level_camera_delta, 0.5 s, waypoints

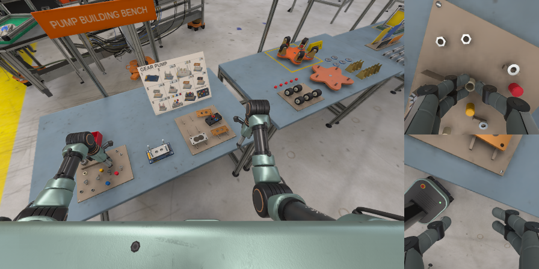R 210 655 398, 0 100 0, 63 0 78, 63, tips 0 -40 145, 12 39 147, -12 40 146. L -496 756 321, -3 100 1, 74 3 -67, 7, tips 0 13 145, 12 -11 147, -12 -11 147. Base. Head 0 56. Camera 777, 0 83 55, 100 0 0

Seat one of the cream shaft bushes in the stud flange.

R500500500500500500501t500500500i500501500m500500500 L548443513500502500493t500493497i500507498m500507498 B500500500 E501500
